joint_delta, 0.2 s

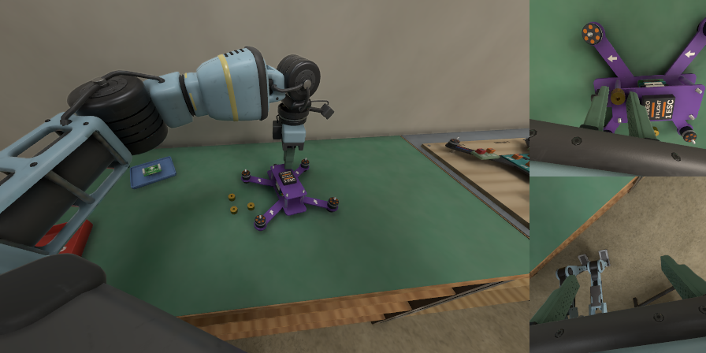R joints 27 122 29 122 128 -90 42, 365 -339 206, 0 0 -100, 0 -100 0, 110. L joints 131 18 -91 72 -82 94 163, 603 92 75, 0 -1 -100, -95 -32 0, 25. Torso joints 327. Base. Head 19 44. Camera 217 27 382, 68 24 -69, 33 -95 0

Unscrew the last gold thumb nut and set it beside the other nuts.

L497500505499498503268500 B500500500
